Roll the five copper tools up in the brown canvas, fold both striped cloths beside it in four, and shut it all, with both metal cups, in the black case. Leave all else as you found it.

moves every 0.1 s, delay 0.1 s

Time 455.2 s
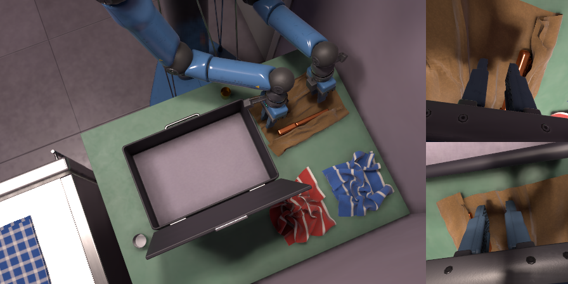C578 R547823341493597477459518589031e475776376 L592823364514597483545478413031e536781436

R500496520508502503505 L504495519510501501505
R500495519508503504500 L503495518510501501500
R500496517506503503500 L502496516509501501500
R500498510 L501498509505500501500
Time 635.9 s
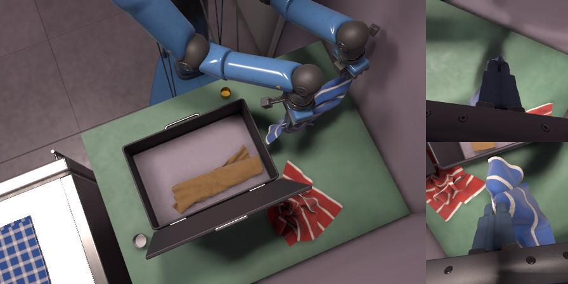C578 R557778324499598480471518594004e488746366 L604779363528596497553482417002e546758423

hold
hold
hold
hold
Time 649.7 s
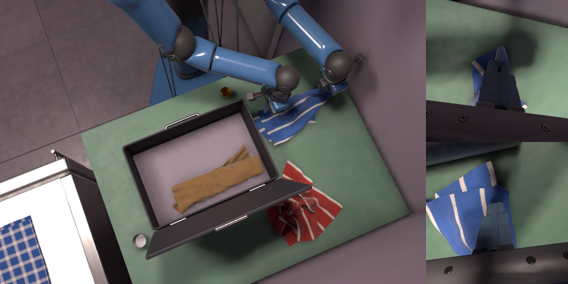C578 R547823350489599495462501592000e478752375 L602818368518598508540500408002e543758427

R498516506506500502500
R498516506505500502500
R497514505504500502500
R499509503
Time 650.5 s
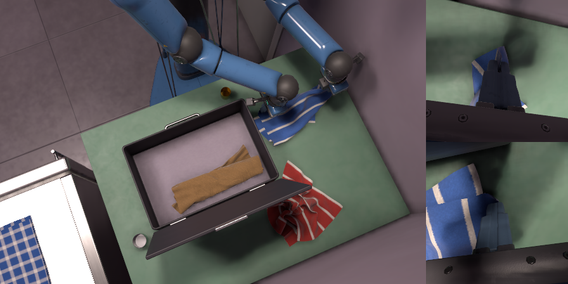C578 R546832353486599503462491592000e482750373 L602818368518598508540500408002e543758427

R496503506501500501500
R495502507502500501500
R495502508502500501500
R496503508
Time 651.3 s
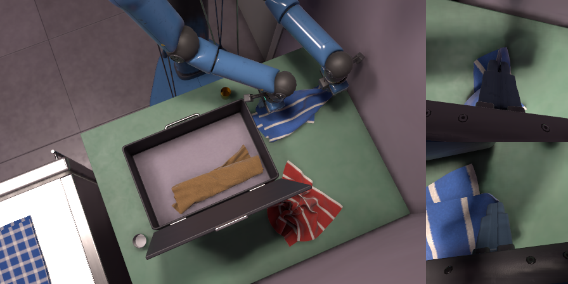C578 R544832358485599507462488592000e480751375 L602818368518598508540500408002e543758427

R495501506501500502510
R496498504500500501507
R498495502500500500509
R500492500499500500500
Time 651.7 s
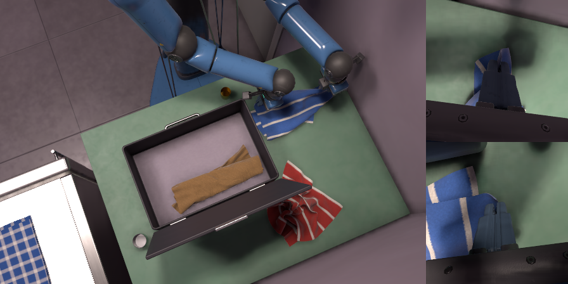C578 R543831360484599507462487592010e478752376 L602818368518598508540500408002e543758427

R500491499498500500509
R501493497497500499500
R503495495496500498527
R503495494496500498500
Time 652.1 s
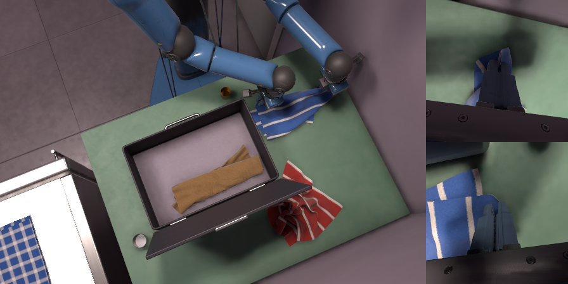C578 R544828358486599503462492592021e476752376 L602818368518598508540500408002e543758427

R503494494495500497521
R503494494495500497500
R502495496496500498500
hold
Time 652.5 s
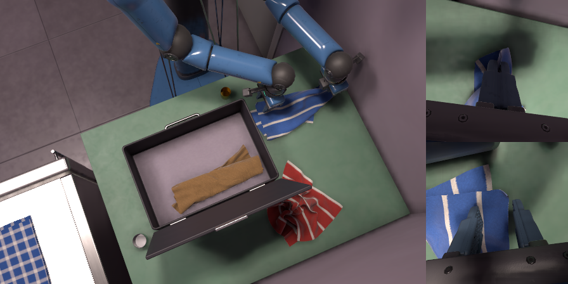C578 R545826356490599496462500592042e475753377 L602818368518598508540500408002e543758427

R500500499
hold
hold
R498500499500507502503
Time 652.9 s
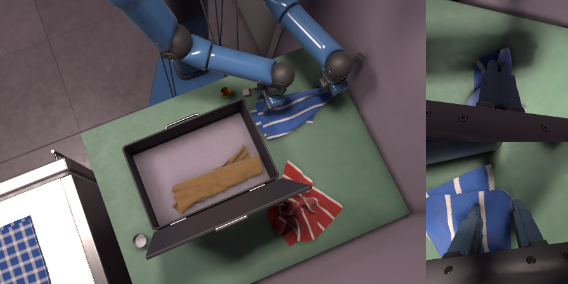C578 R545826356490599496462500592042e475753377 L602818368518598508540500408002e543758427

R497500497500513504505
R497500496500515504500
R496501496500515504507
R496501497500515504500
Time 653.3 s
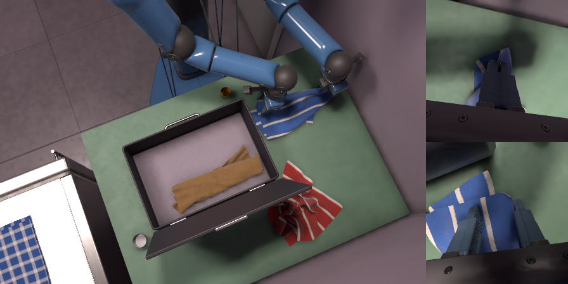C578 R543826354483599499482498598049e478752375 L602818368518598508540500408002e543758427

R497500497499515504503
R497500496499515504500
R496500496500514504500
R496501497500514504500
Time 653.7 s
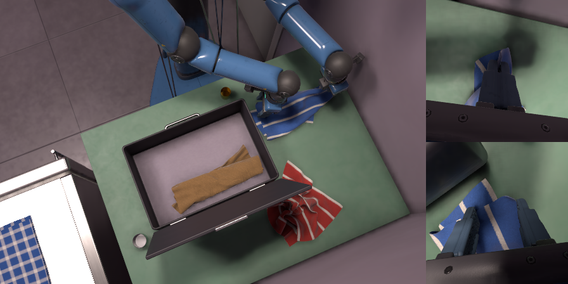C578 R542826353477597503505499600052e481750374 L602818368518598508540500408002e543758427

R497501497500515504504
R497500496500515504500
R497501497500514504500
R498508498500508502500
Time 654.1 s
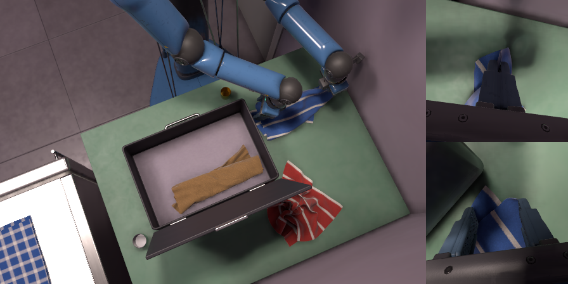C578 R541827351472596508528500596056e484748371 L602818368518598508540500408002e543758427

R499513499
R499511500
R500506500
R501503500
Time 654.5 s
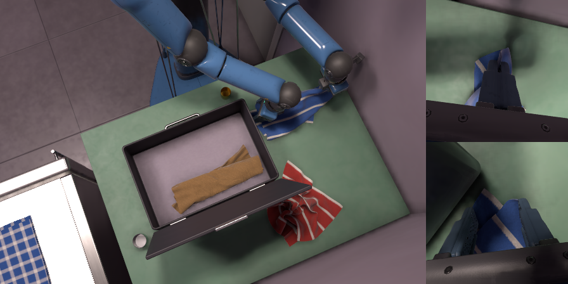C578 R540832351472596509530500596056e486747370 L602818368518598508540500408002e543758427

R501503500500500500504
R501502498500499500500
R501502496500497500508
R502502495500496500500
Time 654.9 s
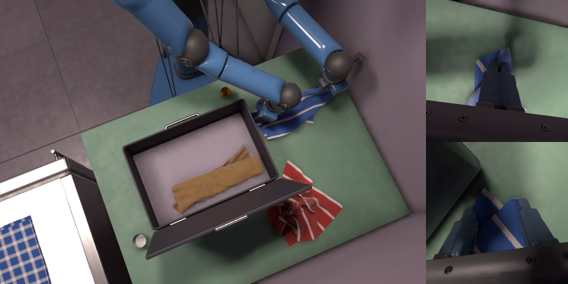C578 R541832350472596509528500596056e487746370 L601818368518598508540500408002e543758427

R502502494499496500512
R502502494499496500500
R502502495500496500504
R502502495500497500500
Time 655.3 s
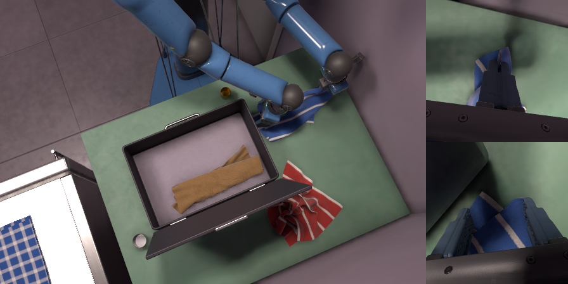C578 R542832348472596507522500598072e489745369 L601818368518598508540500408002e543758427

R502502495500496500504
R502502494500496500500
R502502494500496500504
R502502495500496500500
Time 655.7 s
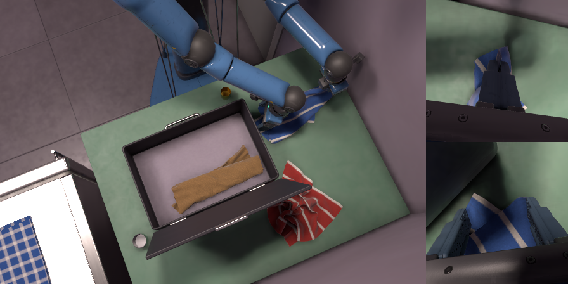C578 R543832345471596505516500599080e491744368 L601818368518598508540500408002e543758427

R502502495500496500505
R502502494500496500500
R502502495500496500504
R502502495500496500500
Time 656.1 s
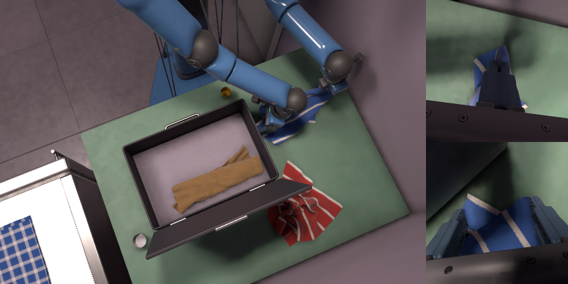C578 R544832343471596503511500599089e493742366 L601818368518598508540500408002e543758427

R502502495500496500504
R502502495500496500500
R502501495500497500500
R500495496500498500500
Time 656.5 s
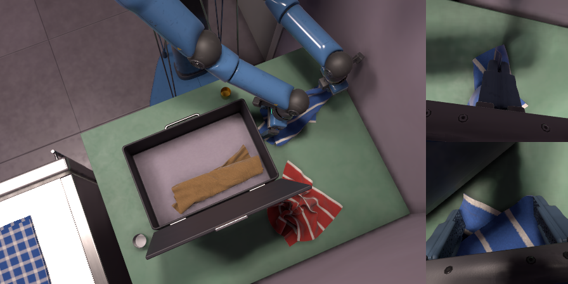C578 R546832341471596502505500600093e495740365 L601818368518598508540500408002e543758427

R500489498
R499487500
R500486502500499500487
R501491506500494498500
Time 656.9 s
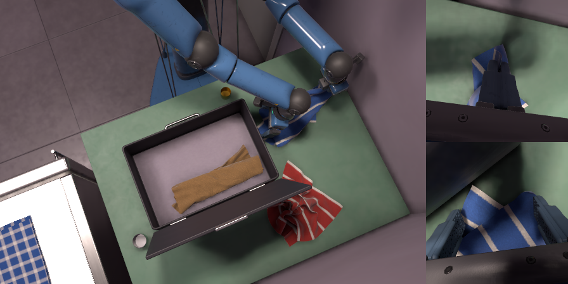C578 R546827341471596501504500600093e492743367 L602818368518598508540500408002e543758427

R502496509500488496475
R502499511500486495500
R503499512501486494478
R503498512501486494500
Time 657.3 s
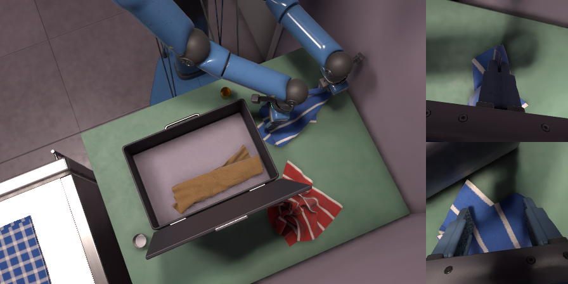C578 R547825345479598497484500599055e486748371 L602818368518598508540500408002e543758427

R503498512500486494488
R502499512500486494500
R502499511501487495500
R502499507501492497500
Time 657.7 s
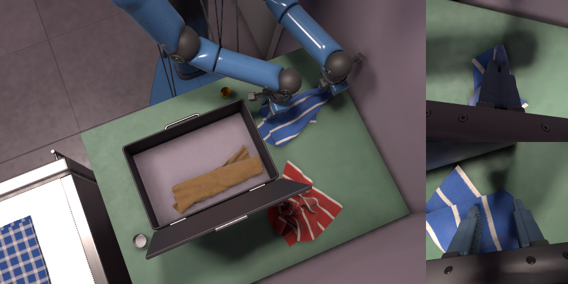C578 R548825351489599494464502593043e479751375 L602818368518598508540500408002e543758427

hold
hold
hold
hold
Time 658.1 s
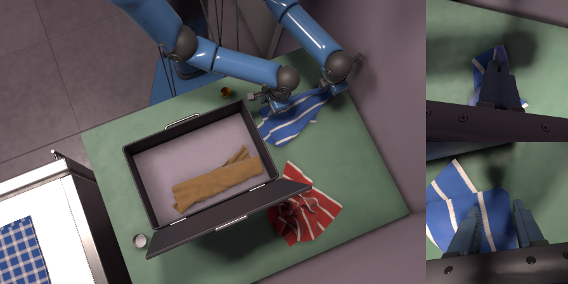C578 R548825351490599494462502592043e478751375 L602818368518598508540500408002e543758427

R499504501499500500500
R498509501499500500497
R497510501499500499500
R498510501499500499500
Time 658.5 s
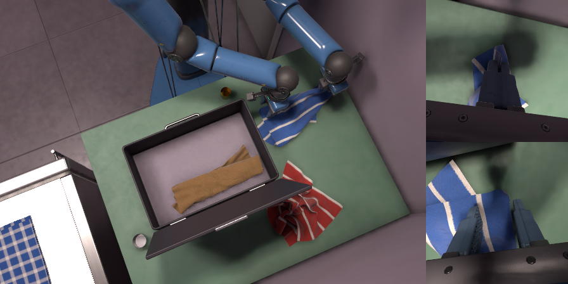C578 R547828351490599493462503592043e478752376 L602818368518598508540500408002e543758427

R499511501
R499511501
R500509500
R500506500500500500495
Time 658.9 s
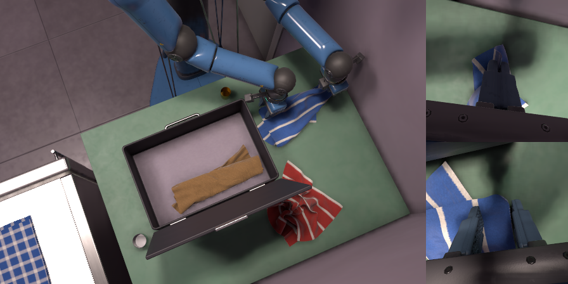C578 R547832352490599492462503592040e479751376 L602818368518598508540500408002e543758427

R501503499
R500502499500500500496
R500502498
R500502497500500501495
